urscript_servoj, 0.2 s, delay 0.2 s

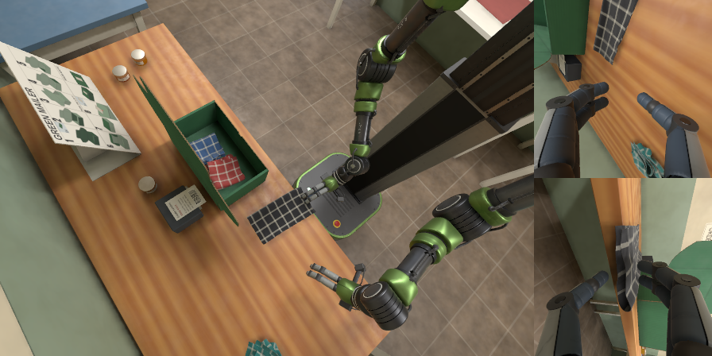R joints -52 -18 78 -45 -47 85, 408 -79 -5, 97 -9 -21, 21 -2 98, 40, tips 0 -29 145, 12 28 146, -12 29 146. L joints 0 15 87 2 -101 -70, 588 127 143, 23 -63 -74, -25 70 -67, 39, tips 0 29 146, 12 -28 146, -12 -28 147. Torso joints 718. Base. Camera 765 -52 934, -28 -19 -94, -79 60 12
servoj([-0.9128, -0.3082, 1.3662, -0.7825, -0.8264, 1.4846]) # right
rq_move(173) # right
set_thumb([0.000, -0.029, 0.145]) # right
set_index([0.012, 0.028, 0.146]) # right
set_middle([-0.012, 0.029, 0.146]) # right
servoj([-0.0067, 0.2547, 1.5147, 0.0328, -1.7565, -1.2131]) # left
rq_move(176) # left
set_thumb([0.000, 0.029, 0.146]) # left
set_index([0.012, -0.028, 0.146]) # left
set_middle([-0.012, -0.028, 0.147]) # left
set_torso([0.718])
set_base([0.000, 0.000, 0.0000])

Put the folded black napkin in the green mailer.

servoj([-0.9134, -0.3146, 1.3830, -0.7759, -0.8345, 1.4747]) # right
rq_move(194) # right
set_thumb([0.000, -0.024, 0.145]) # right
set_index([0.012, 0.022, 0.146]) # right
set_middle([-0.012, 0.023, 0.146]) # right
rq_move(175) # left
set_index([0.012, -0.027, 0.146]) # left
set_base([0.000, 0.000, -0.0001])
